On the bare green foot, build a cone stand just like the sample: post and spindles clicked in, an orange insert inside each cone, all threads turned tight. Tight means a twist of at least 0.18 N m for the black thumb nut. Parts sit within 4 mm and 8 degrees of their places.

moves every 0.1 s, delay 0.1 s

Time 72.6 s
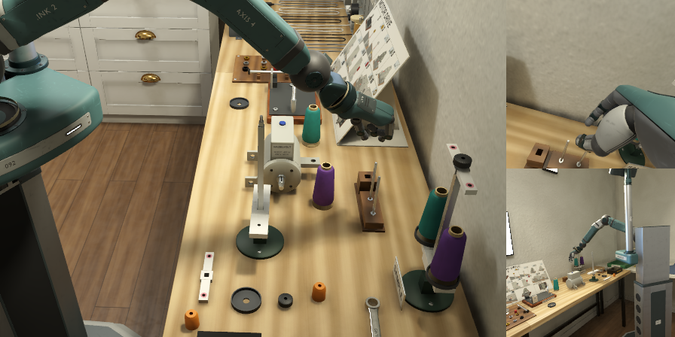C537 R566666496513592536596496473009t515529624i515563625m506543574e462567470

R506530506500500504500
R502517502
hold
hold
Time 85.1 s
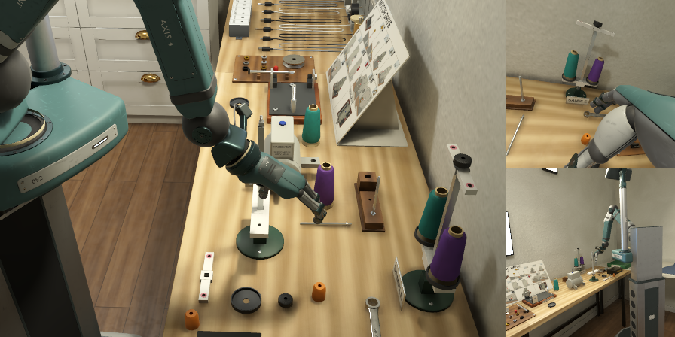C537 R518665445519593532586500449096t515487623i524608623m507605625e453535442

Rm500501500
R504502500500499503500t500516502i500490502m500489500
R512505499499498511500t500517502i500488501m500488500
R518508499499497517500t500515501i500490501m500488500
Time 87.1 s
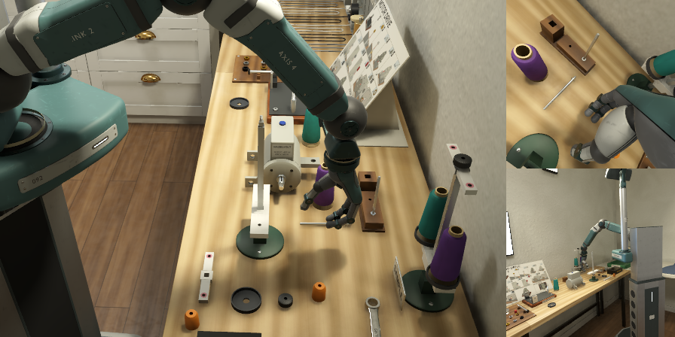C537 R534688467441581502581559498050t515514624i524580626m506579625e477569456

R492518526500500501500
R491516523
R491514520
R490512518
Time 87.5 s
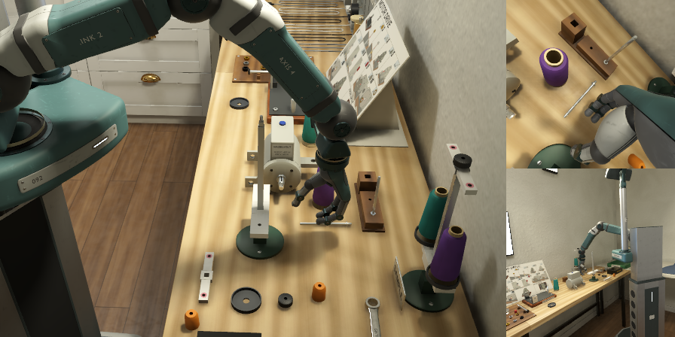C537 R530695477440580501580560498050t515514624i524580626m506579625e478573462

R489511516
R491509512
hold
hold
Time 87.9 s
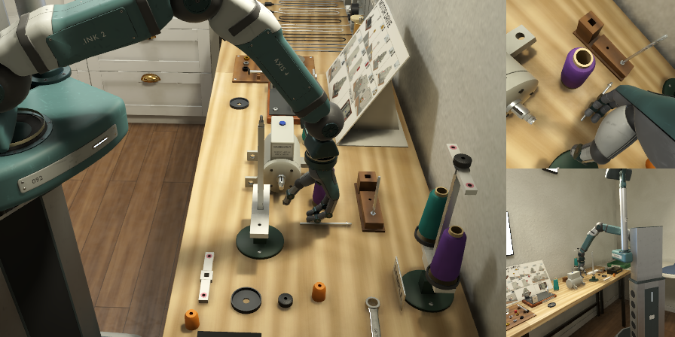C537 R526700483440580501580560498050t515514624i524580626m506579625e478574465

hold
hold
R500504500
R500508500
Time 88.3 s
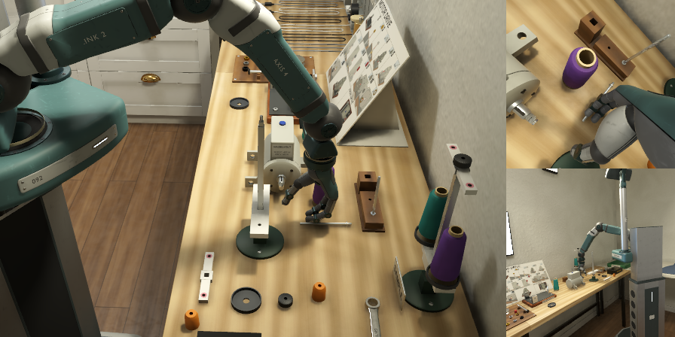C537 R526700483440580502580560498050t515514624i524580626m506579625e478574465

R501509500
R501508500
R500506500
R500504500
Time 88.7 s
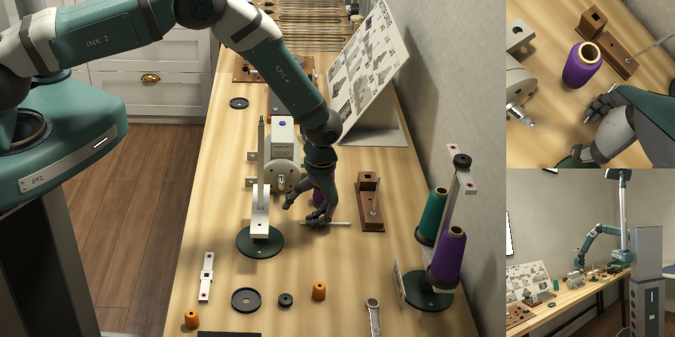C537 R526704483440580502580560498050t515514624i524580626m506579625e479577465

hold
R499501499
hold
hold
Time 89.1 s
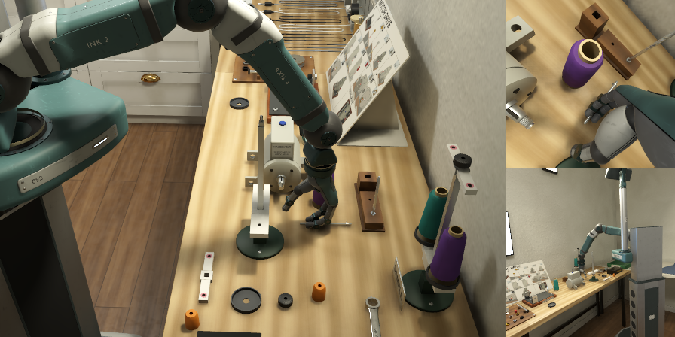C537 R526704483440580502580560498050t515514624i524580626m506579625e479577465

R500500495500494500500
R500500490500488500500
R501500487500485500500
R501500486500485500500
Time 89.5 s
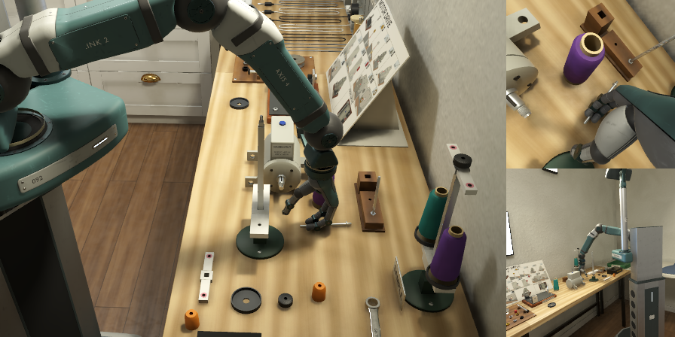C537 R526704479441580493580560509050t515514624i524579626m506579625e479578464

R501500487500485500500
R502500487500485501500i499500500
R503500487500485501500
R503500487500485500500
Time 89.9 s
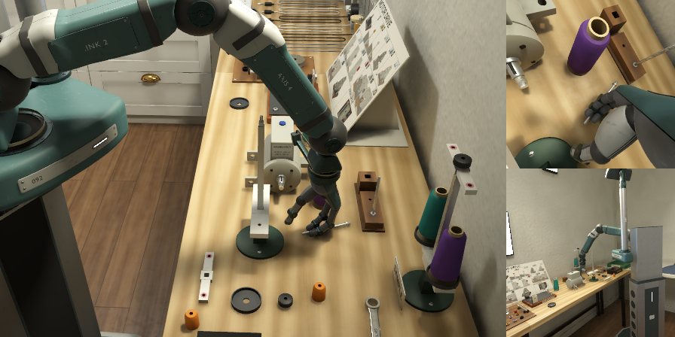C537 R528704472444580478574560529050t515514624i523579626m506579625e480578461

R503500488500486500500
R504500488500486500500m501501500
R505500488500486500500
R505500488500486500500i501500499
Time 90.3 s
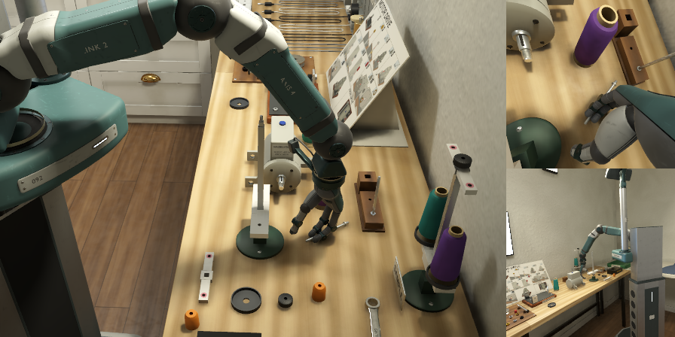C537 R530704468449580468568560542050t515514624i523579626m506579625e481579459

R505500488500486500500
R505500488500486500500
R506500489500486500500
R507500489500486500500i500500501
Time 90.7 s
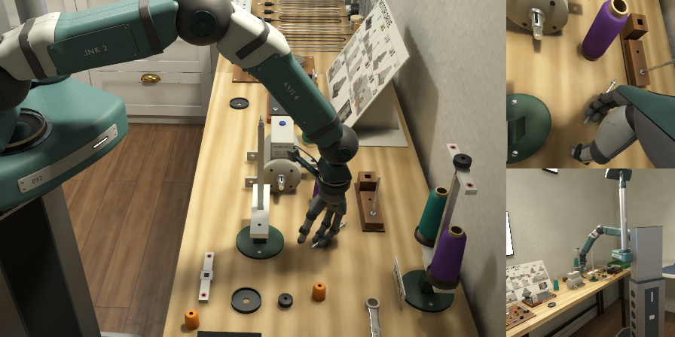C537 R532704462457580458558560555050t515514624i524579625m507580625e481580457

R507500489500486500500
R508500489500487500500
R508500490500487500500i499500500
R509500490500487500500
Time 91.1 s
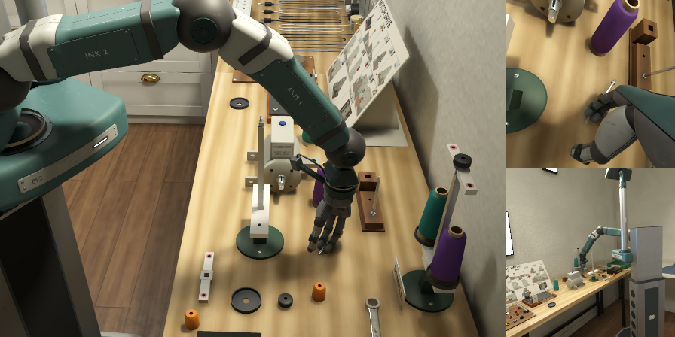C537 R537704457467580450544560567050t515514624i524579625m507580625e482582455

R509500491500487500500
R509500491500487500500m499500500
R509500491500488500500
R510500491500488500500
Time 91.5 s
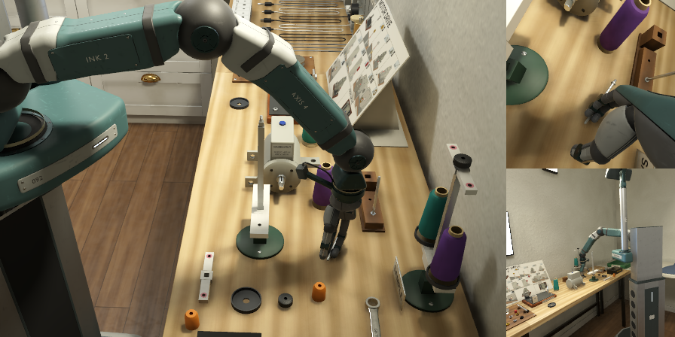C537 R541704454476580445532560573050t515514624i524579625m506580625e483585454

R510500492500488500500
R511500493500488500500
R510499494500489500500
R507498495500492500500
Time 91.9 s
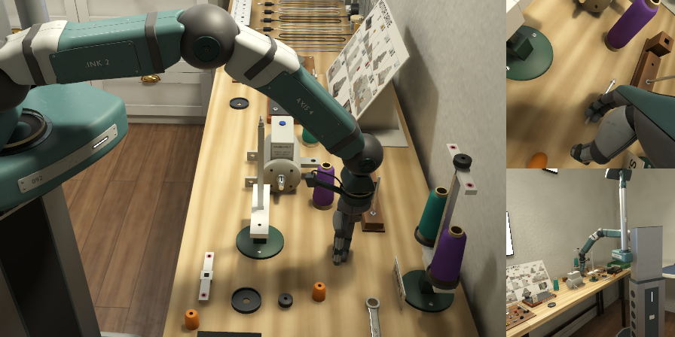C537 R546704450486580441518560578050t515514624i523579625m506580625e483588452

R504497497500495500500
R501494499
R500491500
R500489500
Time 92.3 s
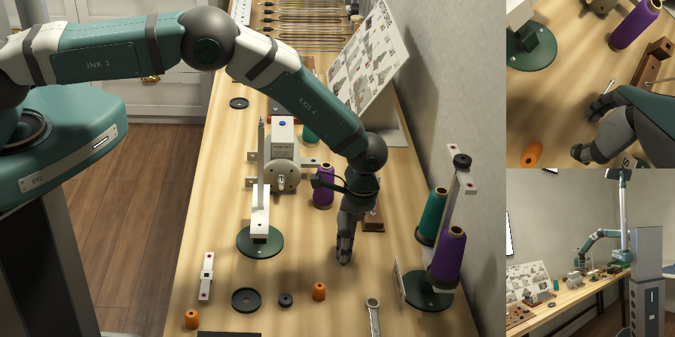C537 R547702450488580441515560578050t515514624i523579625m506580625e483587452

R500492500
hold
hold
hold
R500494500500508499500
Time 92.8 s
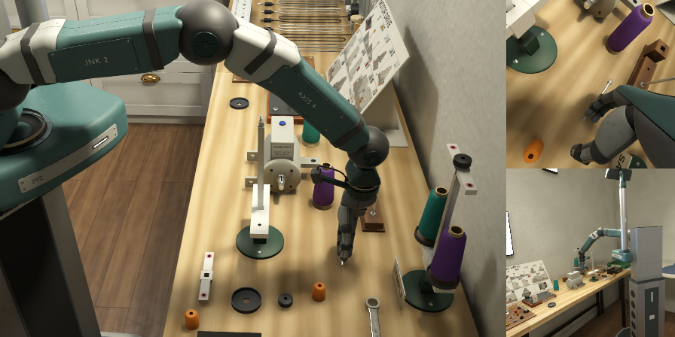C537 R547700450488580441516560578050t515514624i523579625m506580625e483586452

R501489500500516498500
R502488500500519497500
R501491500501518496500
R500494501501517494500
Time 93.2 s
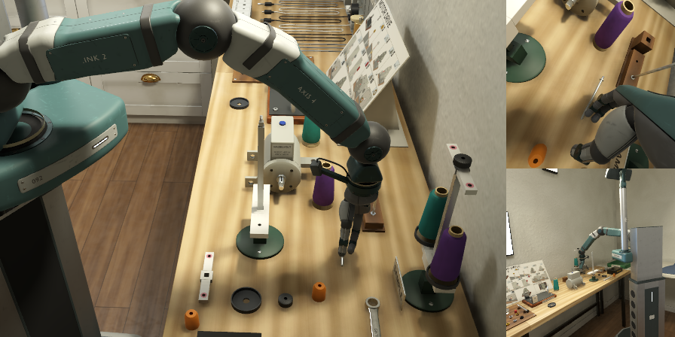C537 R547696450478581445534559573050t515514624i523579625m506580625e482581451

R501495501501517493500
R501496501502517493500
R501497502502517493500
R500498502503517492500
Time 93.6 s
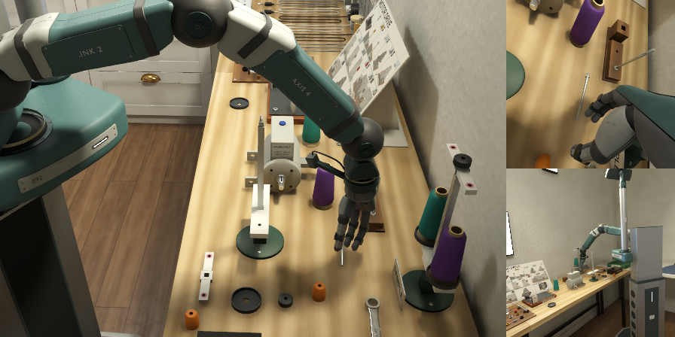C537 R547694451473584453557553563050t515514624i523579625m506580625e481576451

R500497502503517492500
R500497502504517492500
R501498502504516492500
R500499502505516491500
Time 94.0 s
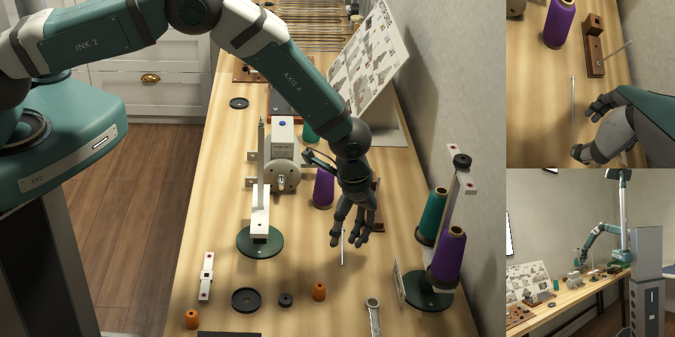C537 R547694452473590465577542548050t515514624i523579625m506580625e479571450

R500498502505516491500
R499498502506515492500
R500499502506515492500
R499499501507515492500
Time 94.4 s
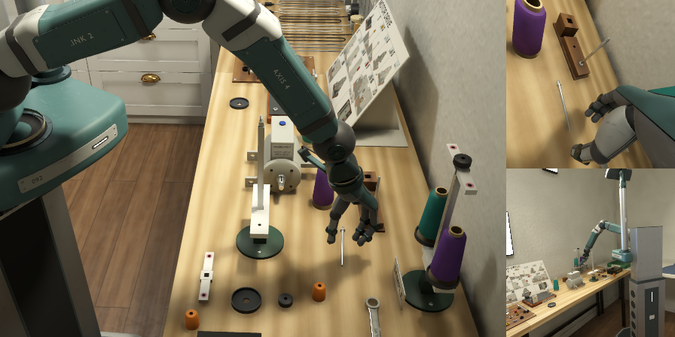C537 R547693454478595478591528532050t515514624i523579625m506580625e477567449

R499499501507515492500
R499498501507515492500
R499499502508515492500
R499499502508515492500
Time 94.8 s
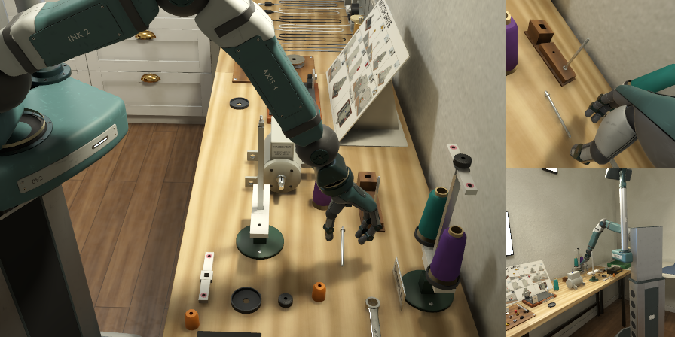C537 R547693455487599495599513510050t515514624i523579625m506580625e476564449

R499499501509514492500
R499499501509514491500
R499499501509513492500
R499500501506508495500
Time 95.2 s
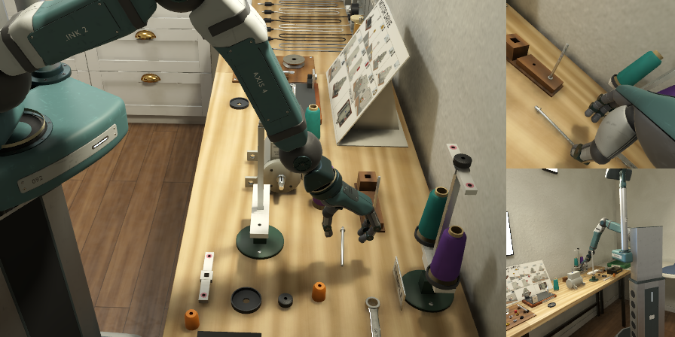C537 R548692456500599510600501490050t515514624i523579625m506580625e476563448

R500500500
hold
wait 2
Rt500497501i500504501m500495498
Rt500490501i497509501m499479488
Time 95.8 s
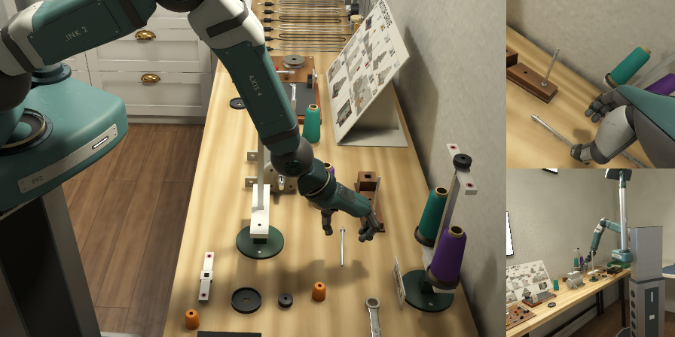C537 R548692456502599512599500488050t515514624i523579625m506579625e476563448

Rt500482500i495519500m499467469
Rt500480499i494518499m500471460
Rt501487499i495516497m501485466
Rt500491499m501498482
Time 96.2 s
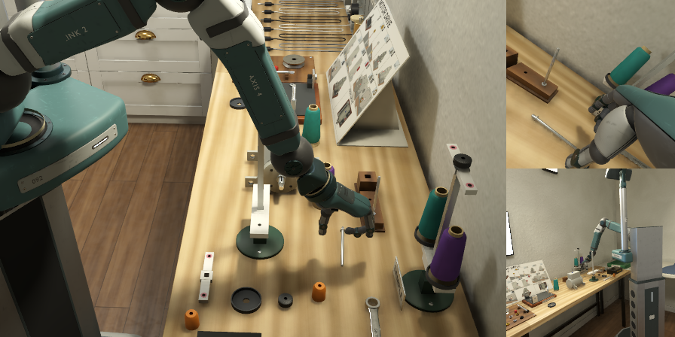C537 R548692456502599512599500488063t515494625i518600626m505545589e476563448

Rt500495499m501499491
Rm500500495
Ri499501500
hold
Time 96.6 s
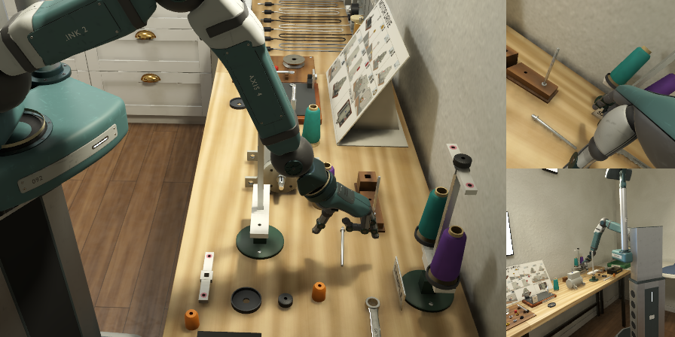C537 R548692456502599512599500488072t515488623i516605624m506543575e476563448

hold
hold
R500502500t500508502i500494502
R500505500t500514502i500488502
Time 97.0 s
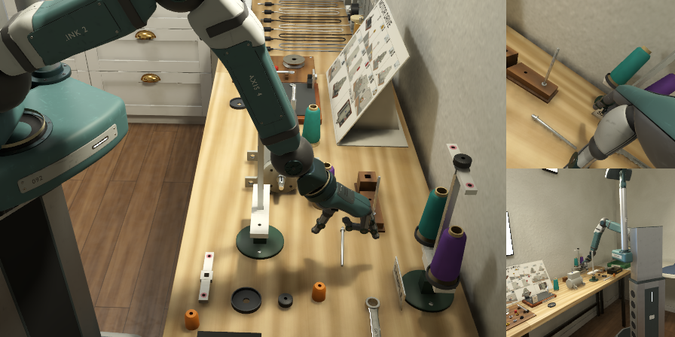C537 R548693456501599512599500488070t515489623i515605624m506544574e476563448

R500506500t500514501
R500505500i500488497
R500505500t500505500i500490492
R499505500i500487484
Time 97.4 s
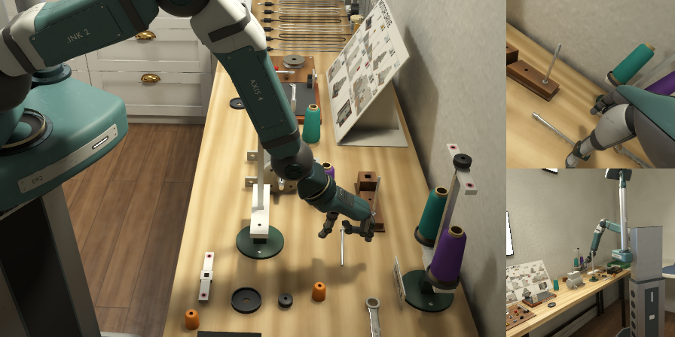C537 R548695456502599512599500488046t515504626i515587623m506544574e477565448

R499506500t500500497i501489485
R500506500t500504493i501490490
R500505500t500510486i501490497
R500505500t500511484i501488500
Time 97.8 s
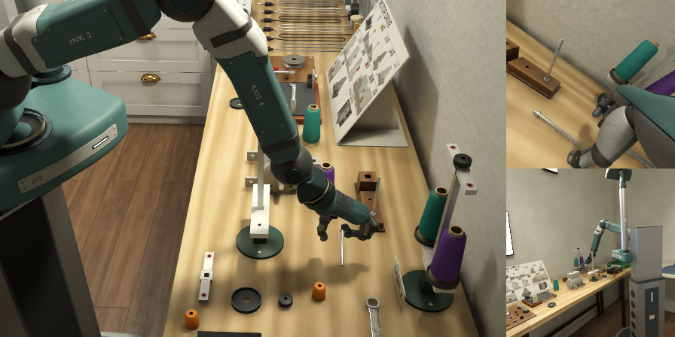C537 R548697456501599512599500488034t516510619i516573608m506544574e477567449

R500505499t501510488i501493500
R500505499t501509494i501494500
R500505500t501509498
R500505500t501511499
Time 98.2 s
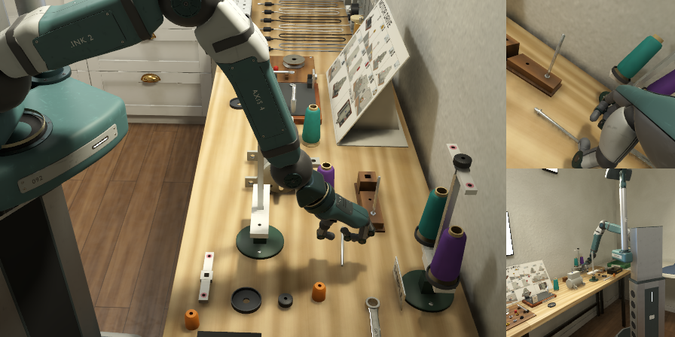C537 R548700456501599512599500488017t517522607i518564608m506543574e478569449

R500505500
R500506500t500498499i500498499
R499506500t500498499i500496498m500500497
R499505500t501501500i500500499m501500500
